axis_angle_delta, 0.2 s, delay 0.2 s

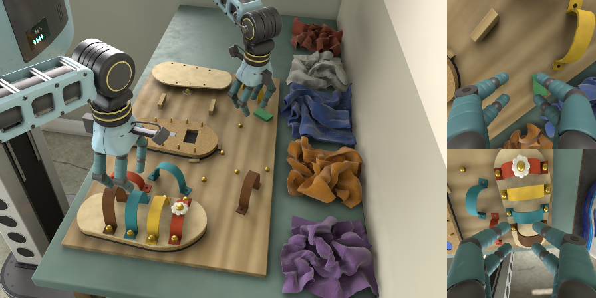R 346 -243 137, 0 0 -100, -11 -99 0, 30, tips 19 -23 131, 19 23 131, -19 24 131, -19 -24 131. L 549 110 62, -2 7 -100, 69 72 3, 36, tips 19 27 131, 19 -26 131, -19 -26 131, -19 26 131. Base. Camera 569 -697 663, -7 72 -69, 99 14 4

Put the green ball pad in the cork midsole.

right position: 0.0 0.0 0.0; thumb: 0.0 0.0 0.0; index: 0.0 0.0 0.0; middle: 0.0 0.0 0.0; ring: 0.0 0.0 0.0
left position: 3.7 1.9 -1.1; rotation: -0.42 -0.20 0.88 9.4; gripper: 3.7; thumb: 0.0 0.0 0.0; index: 0.0 -0.1 0.0; middle: 0.0 -0.1 0.0; ring: 0.0 0.0 0.0
base: 0.0 0.0 0.0
